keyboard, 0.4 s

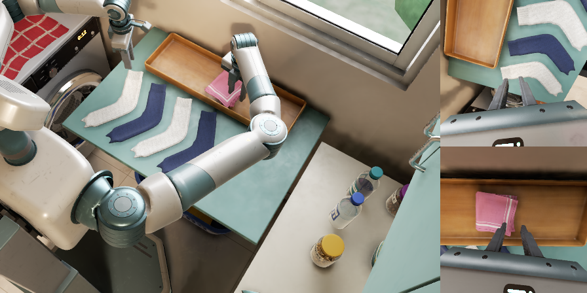R 125 1287 896, 0 100 -1, 77 0 -63, 40. L -258 1214 970, 0 100 0, -10 0 -99, 29. Base. Camera 2205, 4 88 47, 100 -5 0

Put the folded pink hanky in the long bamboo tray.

R> d3 r1 w2 e19 z6
